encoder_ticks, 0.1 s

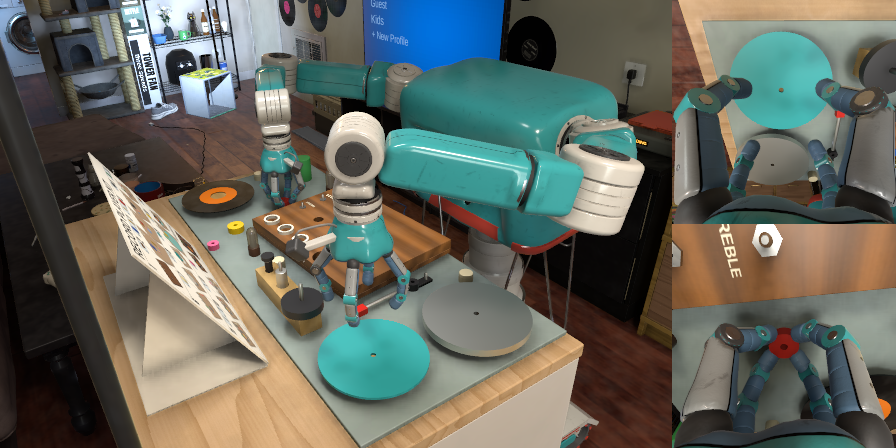R joints 89 65 -69 113 -82 90 -67, 445 -223 36, 1 0 -100, 70 -71 0, 21, tips 0 -18 122, 18 0 123, 0 17 122, -17 0 122. L joints 99 58 -68 72 -81 103 -9, 572 293 136, 1 0 -100, 71 -71 1, 76, tips 0 45 123, 45 0 123, 0 -45 123, -45 0 123. Torso joints 272. Base. Camera 883 797 584, -42 -76 -49, -86 52 -6
3062,2787,1260,3331,1111,3072,1280,21,0,-18,122,18,0,123,0,17,122,-17,0,122,3177,2710,1272,2863,1123,3217,1949,76,0,45,123,45,0,123,0,-45,123,-45,0,123,272,0,0,2048

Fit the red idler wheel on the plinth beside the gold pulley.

3107,2765,1278,3314,1150,3109,1335,7,0,-8,118,3,0,115,0,3,115,-1,0,115,3177,2710,1272,2863,1123,3217,1948,76,0,45,123,45,0,123,0,-45,123,-45,0,123,272,0,0,2048
